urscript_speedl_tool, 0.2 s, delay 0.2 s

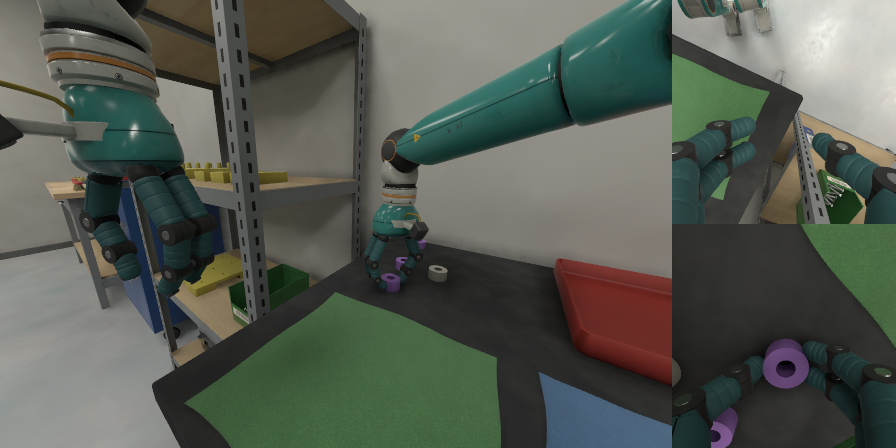R 108 214 395, -2 100 0, -96 -2 -27, 29, tips 0 -24 146, 12 23 147, -12 23 147. L -172 95 193, 1 100 -1, -97 1 26, 46, tips 0 32 146, 12 -31 147, -12 -32 147. Base. Head 5 15. Camera 234, 0 26 97, 100 0 0

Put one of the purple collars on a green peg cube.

speedl(in_tool([0.000, 0.000, 0.000, 0.00, 0.00, 0.00]), a=5) # right
rq_move(231) # right
set_thumb([0.000, 0.056, -0.021]) # right
set_index([0.000, -0.046, -0.016]) # right
set_middle([0.000, -0.041, -0.016]) # right
speedl(in_tool([0.000, 0.000, 0.000, 0.00, 0.00, 0.00]), a=5) # left
rq_move(160) # left
set_thumb([0.000, 0.000, 0.000]) # left
set_index([0.000, 0.000, 0.000]) # left
set_middle([0.000, 0.000, 0.000]) # left
set_base([0.000, 0.000, 0.00])
set_head([0.00, 0.00])
